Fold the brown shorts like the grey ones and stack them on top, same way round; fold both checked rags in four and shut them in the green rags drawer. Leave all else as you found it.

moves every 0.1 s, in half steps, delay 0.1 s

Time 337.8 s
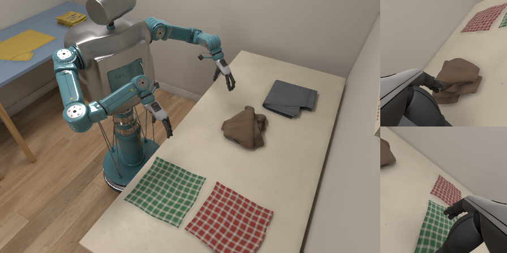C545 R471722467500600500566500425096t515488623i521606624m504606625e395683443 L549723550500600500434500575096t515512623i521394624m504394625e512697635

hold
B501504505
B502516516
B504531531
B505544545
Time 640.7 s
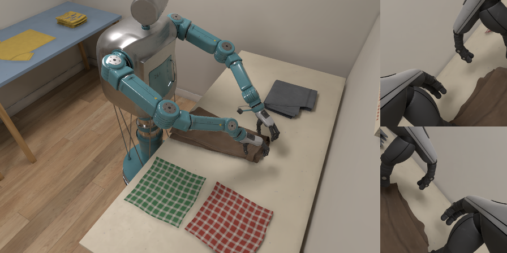C545 R578752455520598495595479476067t515505625i521587625m504588625e477688450 L598752484514598484435521573067t515494625i521412626m504412626e553685574

R441456513504506511500e462474449 L462456549507494508500
R441456513504506511500e465472457 L462454549507494508500
R443458513504506511500e468474463 L462456549507494510500
R444456512504508511500e469472466 L462458549507494510500
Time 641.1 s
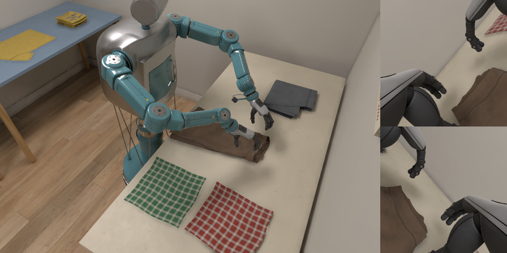C545 R566742457514599496595486471068t515505625i521588625m504588625e469683440 L590742495510599489431515571067t515494625i521412626m504412626e558678587

R441458513504508511500e470474469 L459460550508494510500
R439458514504506511500e469474472 L459460550509494509500
R439460514504506511500e470474475 L459460551509494509500
R439460514504506511500e471474478 L459460551507492510500
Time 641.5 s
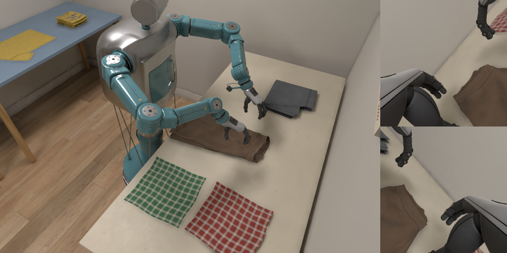C545 R554734460508600498594492466068t515505625i521588625m504588625e464679435 L583734504506600494427508568067t515494625i521412626m504412626e560673595

R439462514504506511500e472474478 L459462551507492510500
R437460513504506511500 L459460551507494508500
R437460513504508511500 L458460553509494509500
R439460514504508511500 L460460552509494509500
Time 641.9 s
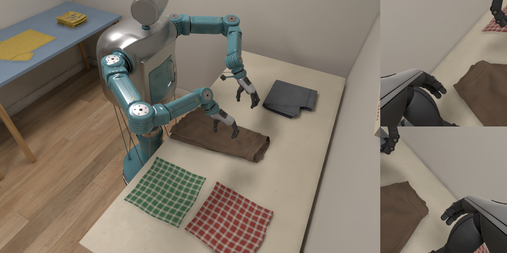C545 R539725463500600501592500461068t515505625i521588625m504588625e455672429 L573725517500600499423500564067t515494625i521412626m504412626e560666606

R439460514504506511500 L460462552509494509500
R440462514504506511500 L461462550507494508500
R451468510503506508500 L465468541506494507500e495476526
R465478508503504508500 L476478528504496506500e496480518
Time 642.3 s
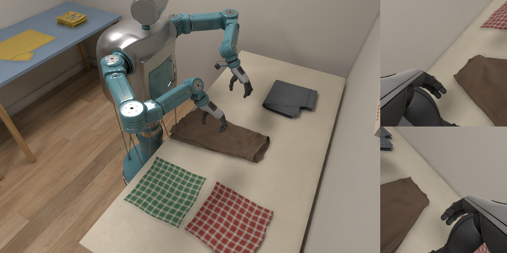C545 R526717465494600503590506456068t515505625i521588625m504588625e450668427 L565717528495600504420494560067t515494625i521412626m504412626e559661614

R481488502 L489488515
hold
L500498500502500501500
hold
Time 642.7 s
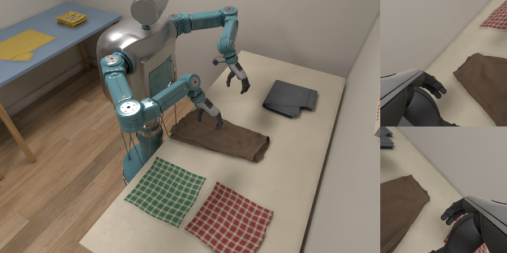C545 R524715466492600504589509456068t515505625i521588625m504588625e449667426 L563715530493600505420492559067t515494625i521412626m504412626e559660615

hold
R503516508501502498500 L496516494
R504534515499504497500 L492534488498500499500
R506552520497506497500 L489552482497500497500
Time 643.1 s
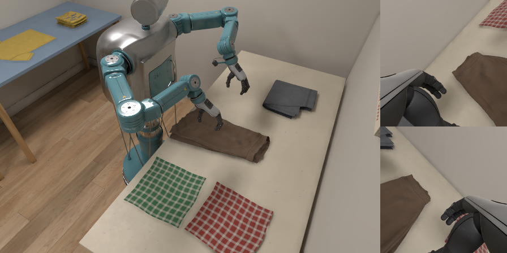C545 R524719467493600504589508455068t515505625i521588625m504588625e451669427 L562719529493600505420492559067t515494625i521412626m504412626e559662613

R508564526497508497500e525530514 L486566478
R509572528497508497500e527534517 L483572475497498497500
R509572528497508497500e528540520 L483572475495498496500
R507572528498510495500e524544520 L483572475495500496500
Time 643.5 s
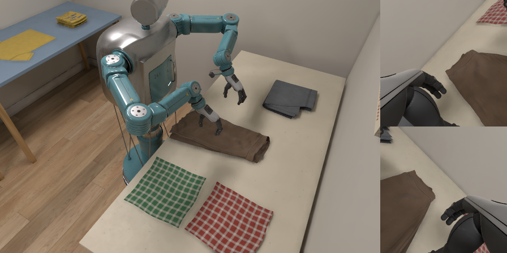C545 R526731472495600502586505450068t515505625i521588625m504588625e455674429 L559731524496600503419495559067t515494625i521412626m504412626e560667608

R507572528498510495500 L484574477497500497500
R508574526498508495500 L484572477497498497500
R506574525497508497500 L485574480498498495500e493544468
R506572520497506497500 L487574481497500497500e490542469
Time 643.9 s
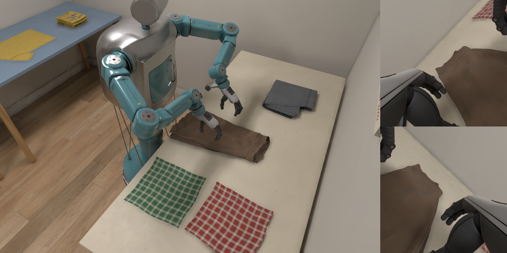C545 R528749478499600501583501444068t515505625i521588625m504588625e461687436 L556749518499600501418499558067t515494625i521412626m504412626e559680600

R505572518499504497500 L490572484e489542475
R502560510 L493558490498500499500e490536484
R500544504 L497544497
R500522500 L500522500
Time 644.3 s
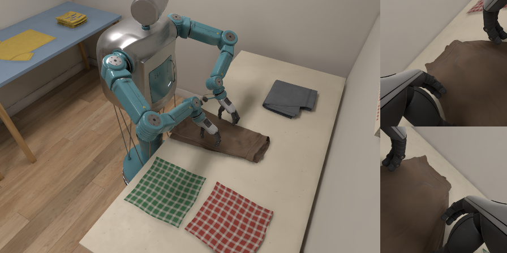C545 R528761481500600500581500442068t515505625i521588625m504588625e463693440 L555761516500600500419500558067t515494625i521412626m504412626e557686596

R500508500
L502500501
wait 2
R500502500 L500502500
R500506500 L500506500
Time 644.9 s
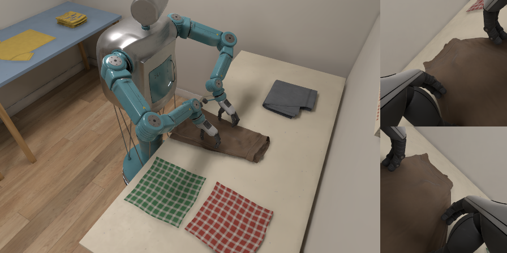C545 R528763481500600500582500442068t515505625i521588625m504588625e462695440 L555763516500600500419500558067t515494625i521412626m504412626e557688596

R501510503 L500510500
R501512503 L500512500
R501512503 L498514499
R502512501 L498514499
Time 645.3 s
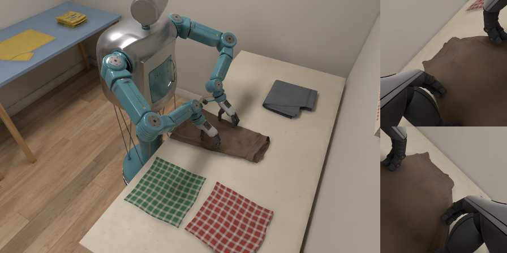C545 R528765481500600500582500442068t515505625i521588625m504588625e462696441 L555765516500600500418500558067t515494625i521412626m504412626e556689595

R502510501 L498510499
R502508501 L500506500
L500506500
L500504500
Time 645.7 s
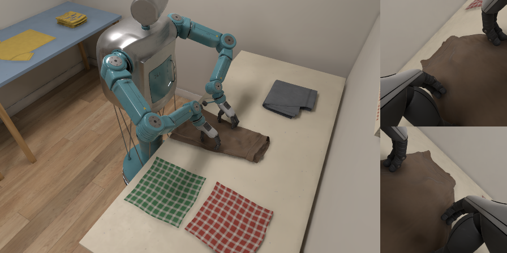C545 R529766481500600500582500442068t515505625i521588625m504588625e462697442 L554766516500600500419500558067t515494625i521412626m504412626e556690595

R500502500 Li500499500
hold
Rt500502500i500497501m500497501 Lt500497500i500502500m500503500
Rt500505500i500494500m500495500 Lt500495500i500504500m500505500
Ri500495500 Li500505500
Rm500495500 Lt500496500i500505500m500505500
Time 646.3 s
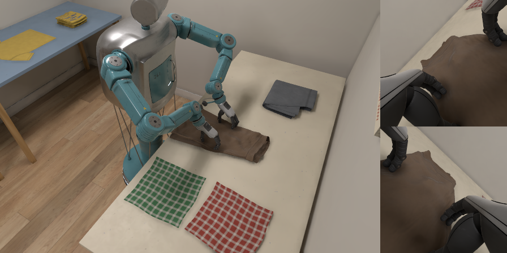C545 R529766481500600500582500442061t515508625i521584625m504584625e462697442 L555766516500600500419501558061t515491625i521415625m504415625e556690595

Rt500504500i500495500m500495500 Lt500496500i500505500m500505500
Rt500504500m500495500 Lt500496500i500505500m500505500
Rt500504500i500495500m500495500 Lt500496500i500505500m500505500
Rt500504500i500495500m500495500 Lt500496500i500505500m500505500
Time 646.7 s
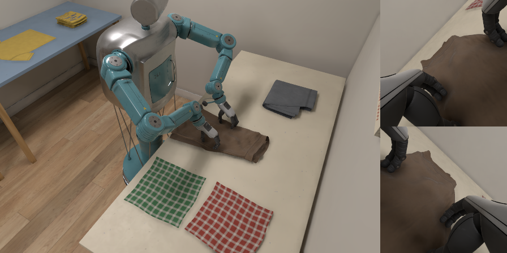C545 R529766481500600500582500442054t515511624i521580625m504580625e462697442 L555766516500600500419501558053t515487625i521419625m504419626e556690595

Rt500504500i500495500m500495500 Lt500496500i500505500m500506500
Rt500504500i500495500m500495500 Lt500496500i500505500m500506500
Rt500505500i500495500m500495500 Lt500496500i500505500m500506500
Ri500495500m500495500 Lt500496500i500505500m500506500
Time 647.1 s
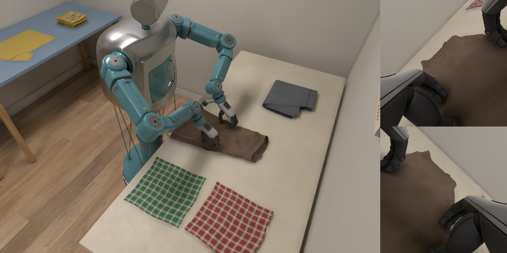C545 R529766481500600500582500442047t515513625i521575626m504575625e462697442 L555766516500600499419501558045t515483625i521422625m504425626e556690595

Rt500505500i500495500m500495500 Lt500496500i500505500m500506500
Rt500505500i500494500m500495500 Lt500495500i500505500m500506500
Rt500506500i500494500m500495500 Lt500495500i500506500m500506500
Rt500506500i500494500m500495500 Lt500495500i500506500m500506500
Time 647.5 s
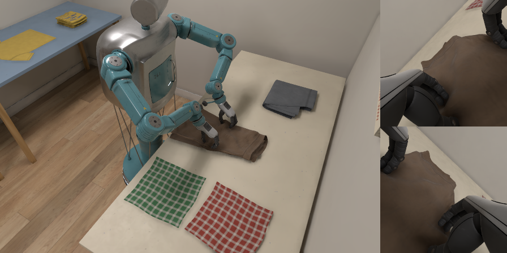C545 R529766481500600500582500442037t515517625i521569626m504569625e462697442 L555766516500600500419501558035t515479625i521428626m504431626e556690595

Rt500506500i500493500m500495500 Lt500494500i500506500m500507500
Rt500506500i500493500m500495500 Lt500494500i500506500m500507500
Rt501507500i500493500m500495500 Lt500494499i500506499m500507499
Rt501507499i500492499m500495500 Lt500493500i500506500m500507499
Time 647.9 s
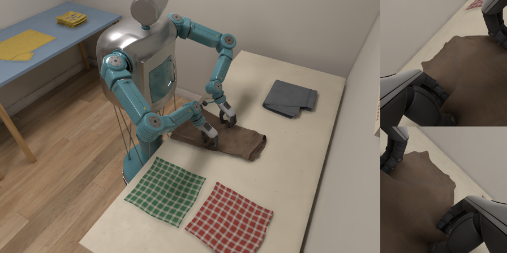C545 R529766481500600500582500442026t515522625i521563626m504563625e462697442 L555766516500600500419500558022t515474625i521434626m504438626e556690595

Rt500508499i500492499m500495500 Li500506500m500507499
Rt500507499i500492499m500495500 Lt500495500m500506500
Ri500494500m500495500 Lt500493499i500507499m500506499
Rt500505500i500494500m500494500 Lt500492499i500507499m501506499
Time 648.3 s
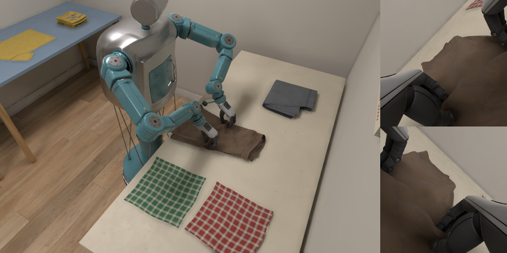C545 R529766481500600500582500442014t515528624i521555626m504558626e462697442 L555766516500600500419500558013t515470625i521439626m504444626e556690595

Rt500506500i500493499m500494500 Lt500492499i500507499m501507499
Rt500506500i500492498m500494499 Lt500497500i500506500
Rt500503499m500493499 Lt500498499i500507499m500506499
Rm500493499 Li500508499m500501499
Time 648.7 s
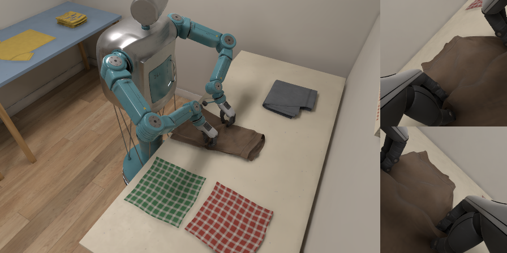C545 R529766481500600500582500442008t515528625i522551626m504553626e462697442 L555766516500600500419500558008t515469626i521444626m504449626e556690595

Rt500505499i499497499m500496499 Lt501489497i500506498m500503498
Rt501517496i498491496m501496497 Lt502477493i499512495m500506497
Rt503529491i497484493m501493495 Lt504467487i498519491m501510495
Rt504536486i497478489m501491494 Lt505465485i498521490m501511494
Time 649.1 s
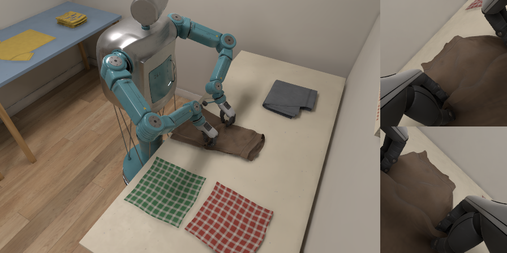C545 R529766481500600500582500442005t515530625i521550625m504550625e462697442 L555766516500600500419500558004t514467625i521446626m504449626e556690595

R500504500
Rt504534485i496478488m501490494 Li497520490
Rt504534485m501490495 Lm500512494
hold
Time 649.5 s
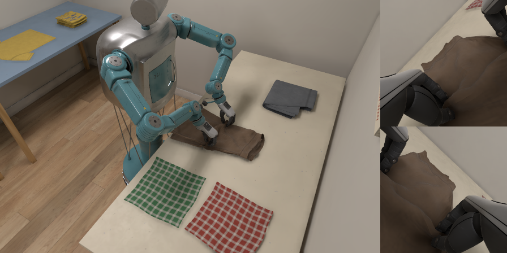C545 R529766481500600500582500442002t515532625i522549625m507549625e462697442 L554766516500600500419500558003t515466625i522447626m506449626e556690595

hold
hold
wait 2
R500500500 L500500500
R500494500 L500494500
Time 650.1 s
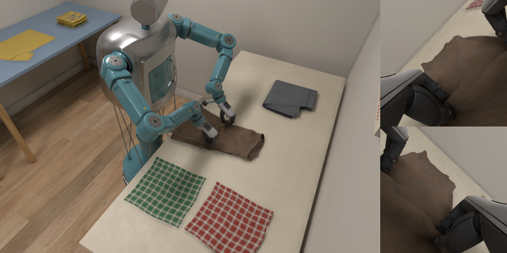C545 R529766481500600500582500442002t516532625i522549625m507549625e462697442 L554766516500600500418500558003t515466625i522447626m509449626e556690595

R501484498e504486495 L500486500
R499478497 L500478500
R499474497 L502474501
R500474500 L502474501
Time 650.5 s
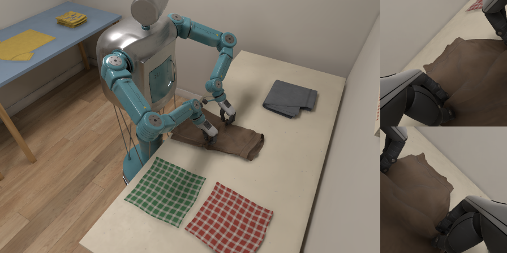C545 R529763481500600500582500442002t515532625i522549625m507549625e463695441 L554763516500600500419500558003t515466625i522447625m509449626e556689596

R500474500 L502474501e506480501
R500474500 L502474501
R499474497 L501474503
R499474497 L499474502
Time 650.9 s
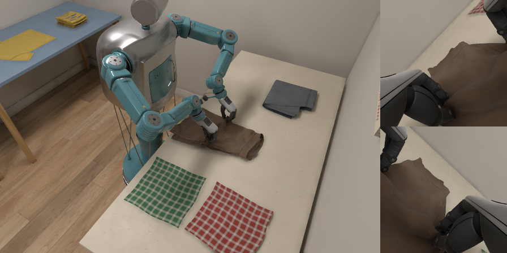C545 R528757481500600500582500442002t515532625i522549625m507549625e463693440 L555757516500600500419500558003t515466625i522447625m509449626e557685597

R500474500 L500474500
R500476500 L500476500
R501480498 L502480501
R500484500 L502486501
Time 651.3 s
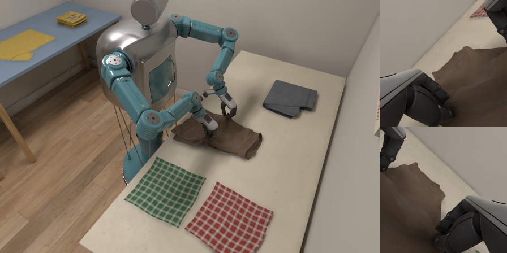C545 R528751481500600500582500442002t515532625i522549625m507549625e463690438 L555751517500600500419500558003t515466625i522447625m509449626e558682598

L500492500
hold
hold
hold
R500492500 L500492500
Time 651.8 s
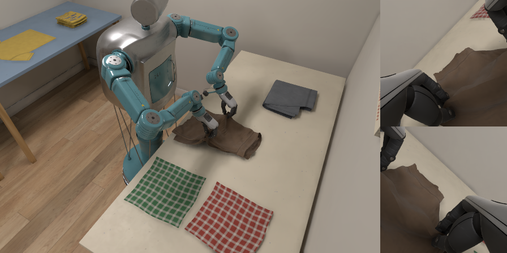C545 R528750481500600500582500442002t515532625i522549625m507549625e463689438 L555750517500600500419500558003t515466625i522447625m509449626e558681598

R501484498e503486497 L500484500
R501474498e504480495 L502474501
R499468497 L502468501
R499466497 L502466501
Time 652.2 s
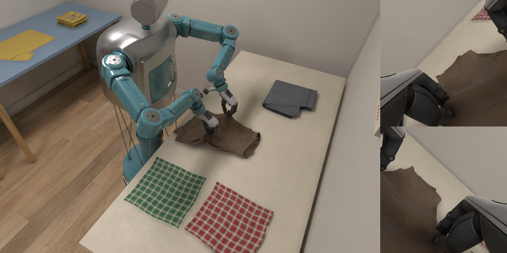C545 R528746481500600500582500442002t515532625i522549625m507549625e463686437 L555746517500600500418500558003t515466625i522447625m509449626e559679599

R501466498 L500466500e504476500
R500464500 L500464500
R501464498 L502464501
R501464498 L502464501
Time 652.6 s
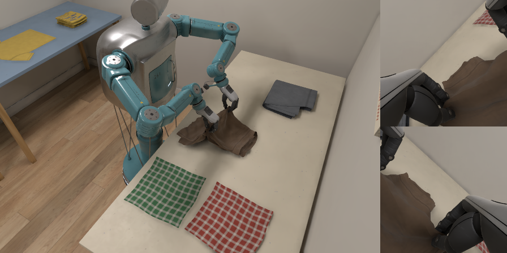C545 R529738480500600500582500442002t515532625i522549625m507549625e463683436 L555738517500600500419500558003t515466625i522447625m509449626e560674599

R501466498 L502466501
R501466498 L502466501
R501464498e503476497 L502464501
R501464498e503474497 L503464499
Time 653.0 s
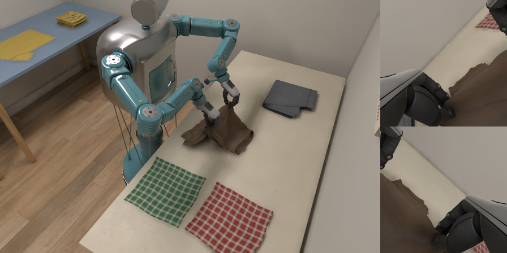C545 R529731480500600500582500442002t515532625i522549625m507549625e464679435 L556731517500600500419500558003t515466625i522447625m509449626e560670600

R501464498 L501466498
R502466496 L503466499
R503466497 L503464499
R503466497 L504464500e500476500
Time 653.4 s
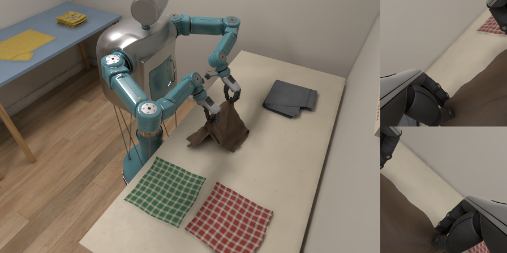C545 R529723479500600500581500442002t515532625i522549625m507549625e464675435 L556723517500600500419500558003t515466625i522447625m509449626e560667600

R503464497498500499500 L504466500e500474500
R503466497 L503466497499498497500
R504466495499498497500 L503466497497498497500
R504466495497498497500 L503464497
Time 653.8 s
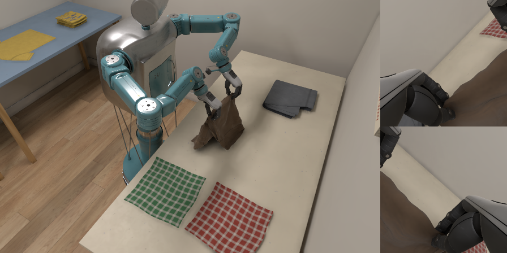C545 R530717479501600500582499442002t515532625i522549625m507549625e464672435 L557717516501600499418501557003t515466625i522447625m509449626e561663600

R506464496497498497500 L505464498499500497500
R506464496 L505466498499498497500
R507466494499498497500 L505466498497498497500
R508466493497498497500e500476500 L506466496497498497500
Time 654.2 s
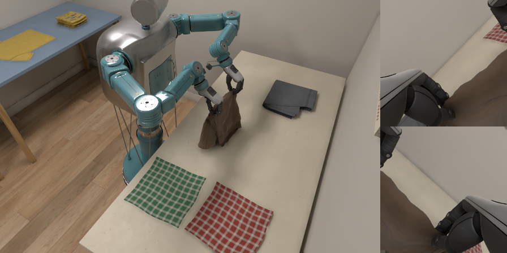C545 R531709477503600498583496444002t515532625i522549625m507549625e464668434 L558709516503600498418504557003t515466625i522447625m509449626e560659601

R507466494 L506466496
R507466494497500497500 L506466496499498497500
R507466494497498497500 L505466498497498497500
R507466494 L505466498
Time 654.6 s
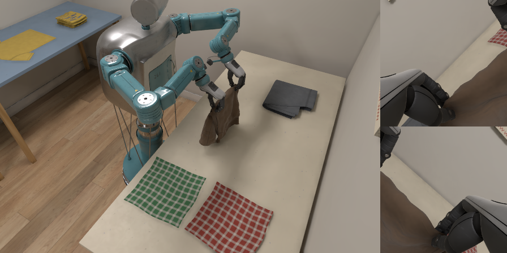C545 R533702476506600496583493445002t516532625i522549625m507550625e464663434 L560702515506600496417507555003t515466625i522447625m509449626e560656601

R507466494499498497500 L506466496499500497500
R506474496 L506472496499500497500
R503482497499500497500 L503480497
R501488498
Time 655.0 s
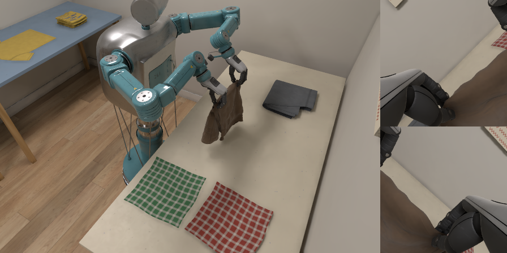C545 R534696475507600496583492445002t516532625i522549625m507550625e464661434 L561696514507600496417508555003t515466625i522447625m509449626e560653600

L500496500
Le499492502
R500500500
hold
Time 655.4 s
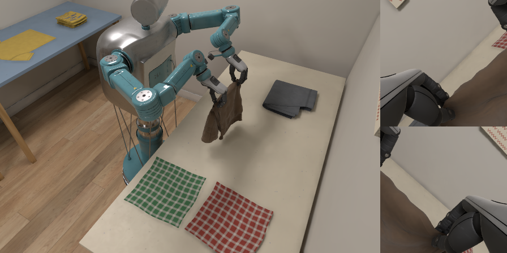C545 R534695475508600495583491445002t516532625i522549625m507550625e464661434 L561696514507600496417508555003t515466625i522447625m509449626e560653600

hold
hold
hold
hold
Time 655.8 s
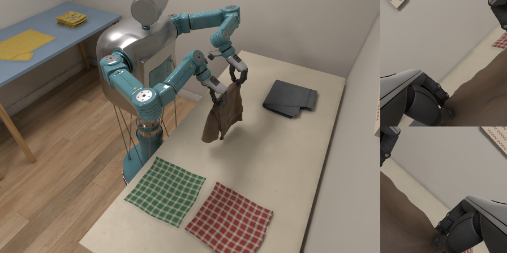C545 R534695475508600495583491445002t516532625i522549625m507550625e464661434 L561696514507600496417508555003t515466625i522447625m509449626e560652600

hold
hold
hold
hold
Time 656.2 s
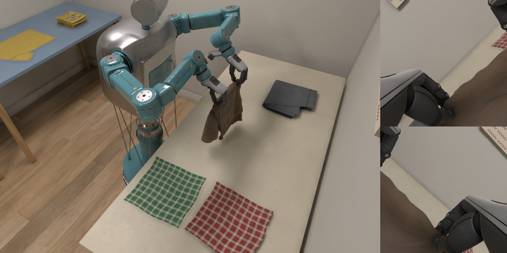C545 R534695475508600495583491445002t516532625i522549625m507550625e464661434 L561696514507600496417508555003t515466625i522447625m509449626e560652600

hold
hold
hold
hold
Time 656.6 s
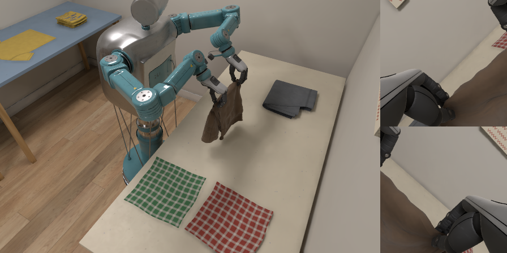C545 R534695475508600495583491445002t516532625i522549625m507550625e464661434 L561696514507600496417508555003t515466625i522447625m509449626e560652600

hold
B500502500
B500507501
B501516502
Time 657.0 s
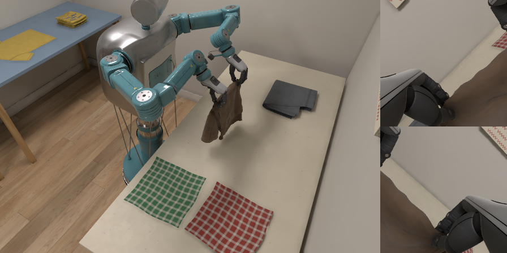C545 R535696475508600496583491445002t516532625i522549625m507550625e465661434 L561696515507600496417508555003t515466625i522447625m509449626e560652601

B503526503
B504535504
B505542505
B505548506
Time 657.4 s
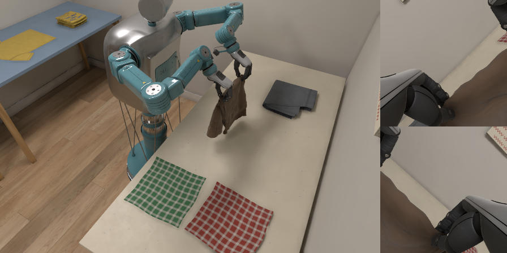C545 R545696489508600496584491446002t516532625i522549625m507550625e475661447 L571696528507600496416508554003t515466625i522447625m509449626e569652615

B506554506
B506559507
Lt504466485 B506563507
B507566507
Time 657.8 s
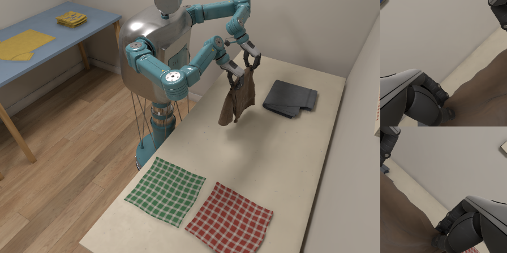C545 R562696512508600496585491448002t516532625i522549625m507550625e493661469 L587696552507600496415508552003t515466625i522447625m509449626e583652638

B507567508
B507567508
B507565508
B507563507
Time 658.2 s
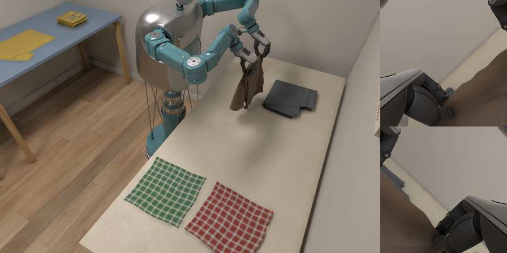C545 R581695540508600496586491450002t516532625i522549625m507550625e514661494 L605696580507600496414508550003t515466625i522447625m509449626e599652666

B506559507
B506555506
B505549506
B504542505
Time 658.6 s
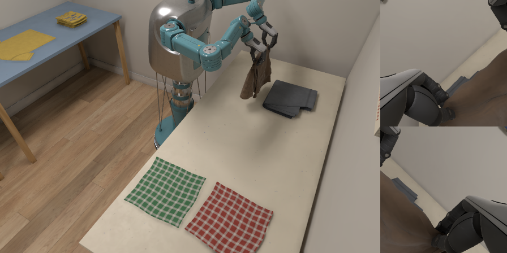C545 R597695563508600496587491452002t516532625i522549625m507549625e530661516 L620696604507600496413508549003t515466625i522447625m509449626e612652689

B504534504
B503526503
B502518502
B501509501
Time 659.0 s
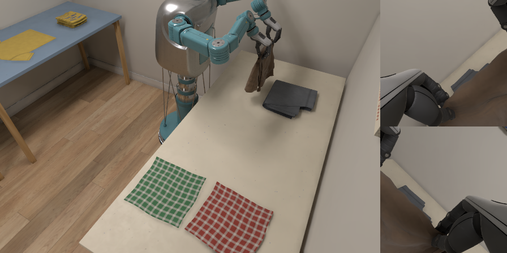C545 R604696574508600496588491453002t516532625i522549625m507549625e538661527 L627696615507600496412508548003t515466625i522447625m509449626e618652701

L498498499
hold
hold
hold
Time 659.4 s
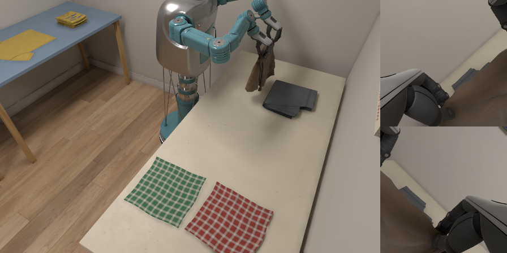C545 R604695574508600496588491453002t516532625i522549625m507549625e538661527 L627696615507600496413508548003t515466625i522447625m509449626e618652701

hold
hold
hold
hold
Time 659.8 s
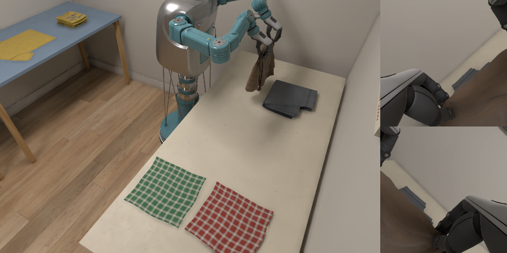C545 R604695574508600496588491453002t516532625i522549625m507549625e538661527 L627696616507600496412508548003t515466625i522447625m509449626e618652701

hold
hold
hold
hold
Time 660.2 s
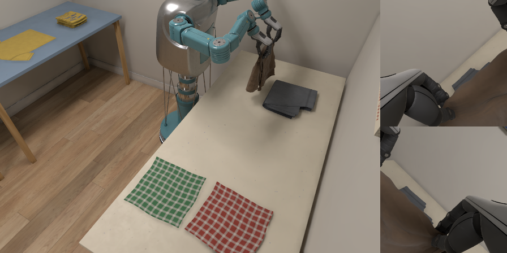C545 R604695574508600496588491453002t516532625i522549625m507549625e538661527 L627696616507600496412508548003t515466625i522447625m509449626e618652701

hold
hold
hold
hold
